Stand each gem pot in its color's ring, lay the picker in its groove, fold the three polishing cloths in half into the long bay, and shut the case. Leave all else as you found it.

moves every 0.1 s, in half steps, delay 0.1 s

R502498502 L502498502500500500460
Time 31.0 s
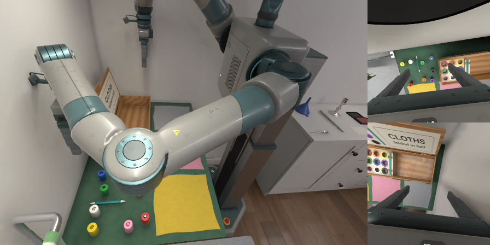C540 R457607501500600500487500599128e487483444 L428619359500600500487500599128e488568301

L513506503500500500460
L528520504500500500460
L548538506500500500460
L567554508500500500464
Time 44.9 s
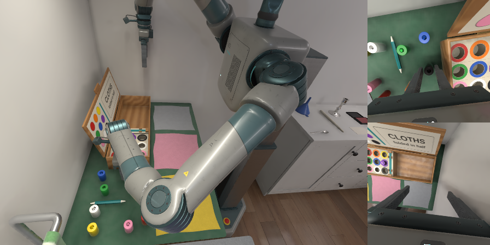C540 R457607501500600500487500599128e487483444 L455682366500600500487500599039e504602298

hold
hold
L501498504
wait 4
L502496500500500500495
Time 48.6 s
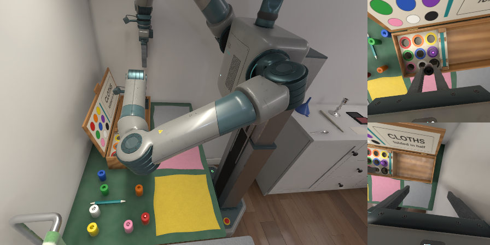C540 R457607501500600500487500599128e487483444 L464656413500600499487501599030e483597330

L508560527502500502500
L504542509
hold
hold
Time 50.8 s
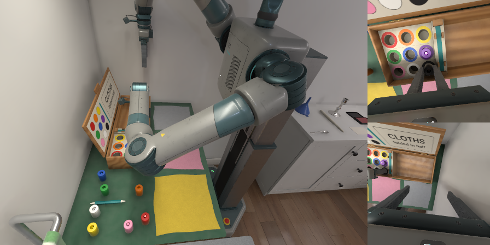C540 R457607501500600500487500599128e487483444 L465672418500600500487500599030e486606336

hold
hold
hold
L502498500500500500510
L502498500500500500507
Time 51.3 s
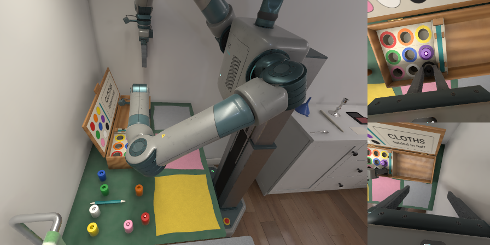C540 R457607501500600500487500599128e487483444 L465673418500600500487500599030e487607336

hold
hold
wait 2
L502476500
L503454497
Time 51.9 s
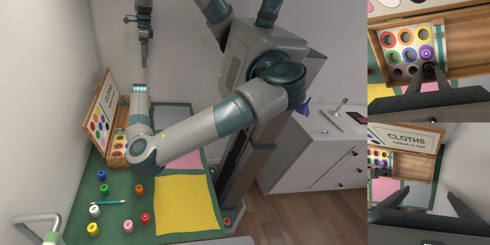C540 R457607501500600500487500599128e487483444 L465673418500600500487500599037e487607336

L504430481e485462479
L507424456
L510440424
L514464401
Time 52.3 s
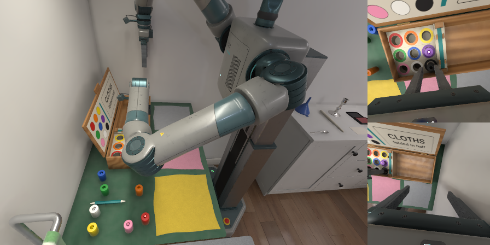C540 R457607501500600500487500599128e487483444 L466664415500600500487500599037e485603334

L516486384
L517498378
L516502376
L516502376
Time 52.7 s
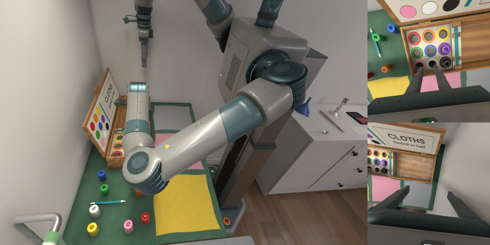C540 R457607501500600500487500599128e487483444 L468661398500600501487499599037e490600318

L516502376e559476391
L516504376
L516504374
L518504373
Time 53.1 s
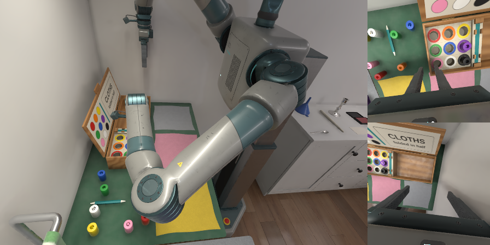C540 R457607501500600500487500599128e487483444 L470662379500600501487499599037e499597301

L516502374
L517506378
L515524388
L513548405
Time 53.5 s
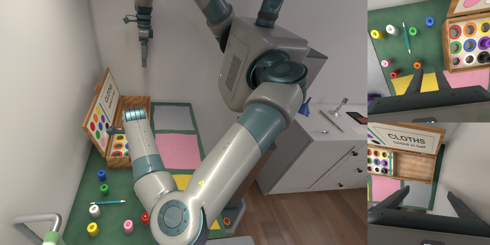C540 R457607501500600500487500599128e487483444 L472663360500600501487499599037e511593286

L509578435
L507598464e529530494
L505594487
L503574495
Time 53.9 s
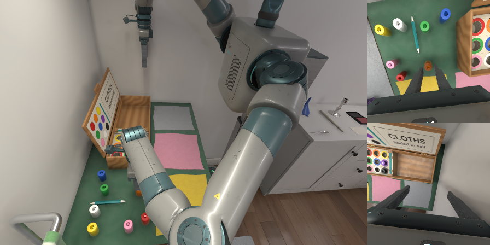C540 R457607500500600500487500599128e487483444 L474674349500600501487499599037e520594280

L502544500
L502522502
hold
hold
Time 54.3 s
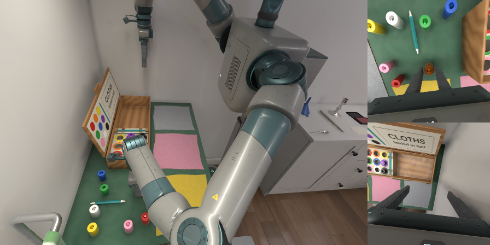C540 R457607501500600500487500599128e487483444 L474682349500600500487500599037e521598281

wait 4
L501496504
L501496506
hold
L501498504
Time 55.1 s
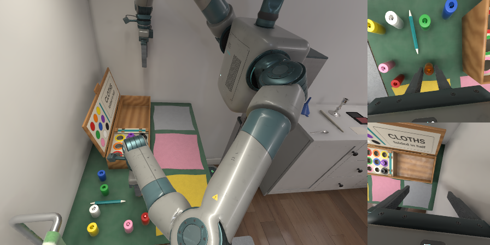C540 R457607501500600500487500599128e487483444 L474682349500600500487500599037e521598281

hold
hold
L502498502500500500495
hold
L502498502500500500495
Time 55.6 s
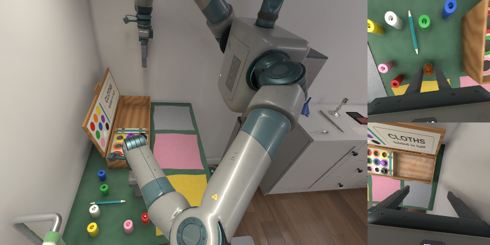C540 R457607501500600500487500599128e487483444 L474682349500600500487500599032e521598281

hold
hold
L500498502498500500495
L500498502498500500495
L500498502498500500504
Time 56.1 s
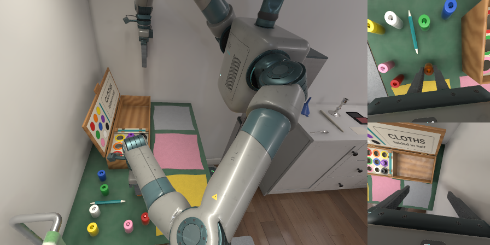C540 R457607501500600500487500599128e487483444 L474682349500600500487500599030e521598281

L502498502500500500500
hold
hold
hold
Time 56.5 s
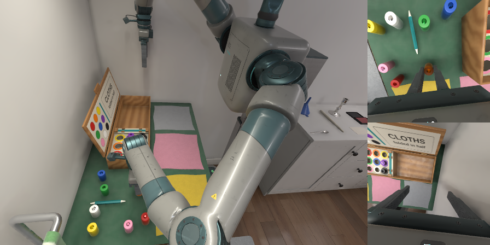C540 R457607501500600500487500599128e487483444 L474682349500600500487500599030e521598281

hold
L502476502
L502450502
L500418502
L500396502
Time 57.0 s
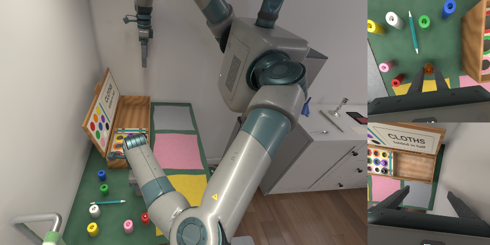C540 R457607501500600500487500599128e487483444 L474680349500600500487500599030e521597281

L498382502
L496378509e472442494
L480398533
L464422561
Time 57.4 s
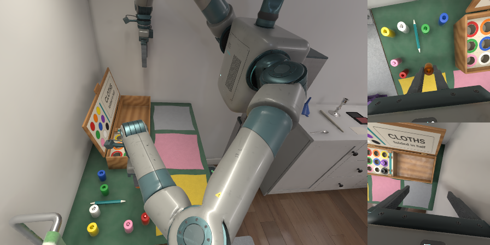C540 R457607501500600500487500599128e487483444 L474664350500600500487500599030e519590278

L449454585
L437474599
L434490604
L433494606
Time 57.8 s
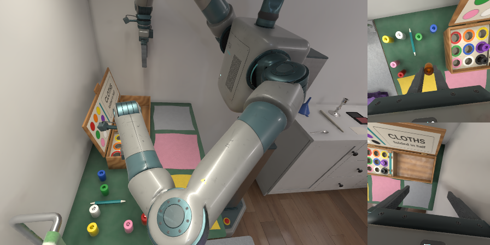C540 R457607501500600500487500599128e487483444 L467654360501600500487500599030e508588286

L433496608
L433498608
L433498608
L433498606
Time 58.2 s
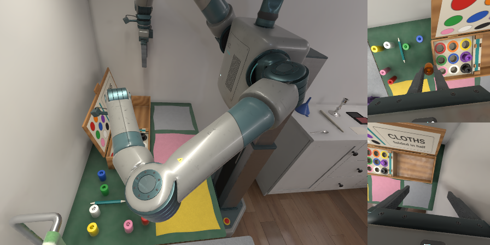C540 R457607501500600500487500599128e487483444 L456654376501600500487500599030e495590301

L433498606e437496609
L434504604e445496608
L445528589e459508597
L458552570e476522581
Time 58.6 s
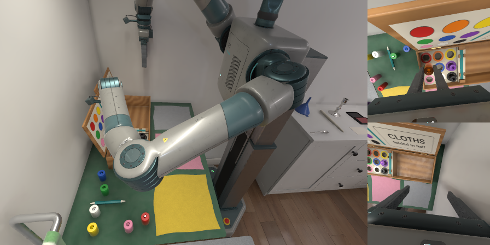C540 R457607501500600500487500599128e487483444 L445654392501600500487500599030e485590318

L475564544
L487560523
L497542507
hold
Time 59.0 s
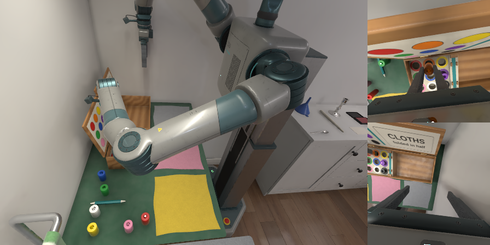C540 R457607501500600500487500599128e487483444 L439662401501600500487500599030e482593328

hold
hold
hold
hold
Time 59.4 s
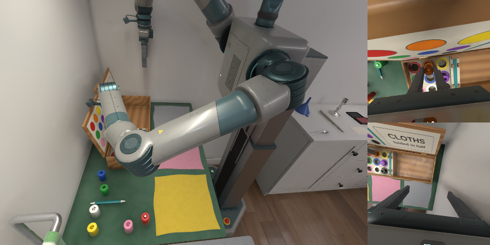C540 R457607501500600500487500599128e487483444 L439665401500600500487500599030e483595328

hold
hold
L502498498
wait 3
L502506500
L502516500
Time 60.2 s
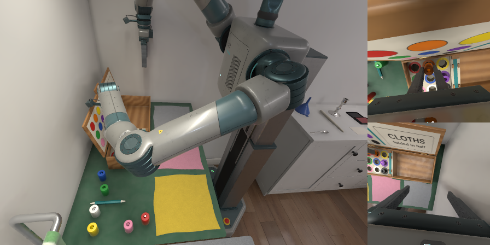C540 R457607501500600500487500599128e487483444 L439665401500600500487500599030e483595328

L504530499
L504538501
L502536502
L502528502
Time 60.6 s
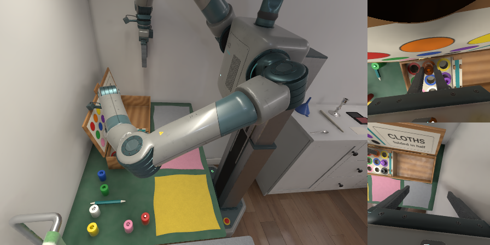C540 R457607501500600500487500599128e487483444 L439670401500600500487500599030e484597328

L502516500
hold
hold
L502500500
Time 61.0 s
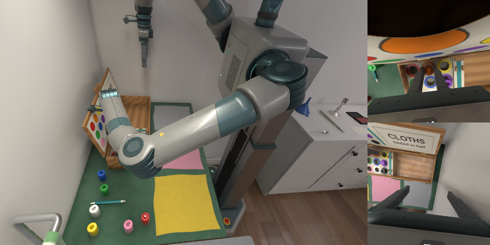C540 R457607501500600500487500599128e487483444 L439673401500600500487500599030e485599329

hold
hold
L502498502500500500510
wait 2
L502498500
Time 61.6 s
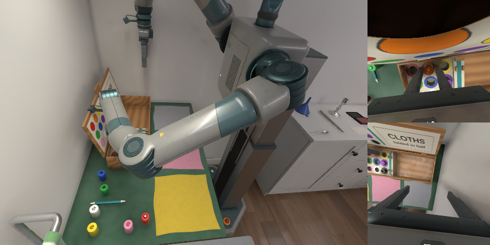C540 R457607501500600500487500599128e487483444 L439673401500600500487500599040e485599329

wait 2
L502476500
L502452498
L501422487
L502410471e489452468
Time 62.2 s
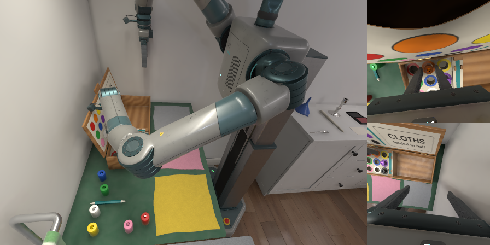C540 R457607501500600500487500599128e487483444 L439670401500600500487500599040e484598329

L500424441
L499450410
L497476388
L497492378
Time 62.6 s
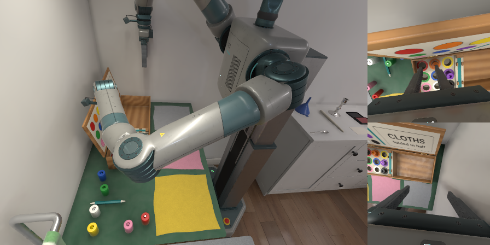C540 R457607501500600500487500599128e487483444 L439659392500600500487500599040e484591322

L496498374
L498502374
L498502374e546484419
L498504374e547482423
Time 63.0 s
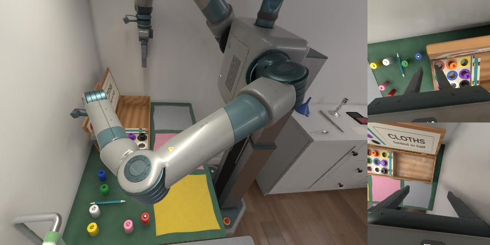C540 R457607501500600500487500599128e487483444 L438659373500600500487500599040e491590308

L497502372e546480427
L496502374e547482433
L495502372
L496502374
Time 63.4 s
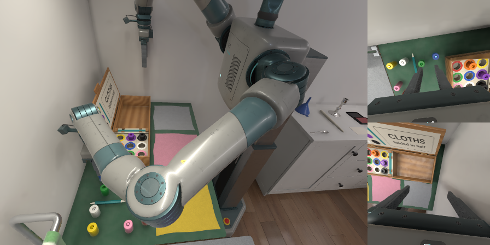C540 R457607501500600500487500599128e487483444 L438659353500600500487500599040e498587296

L498504374
L497510378
L498534396
L499564420
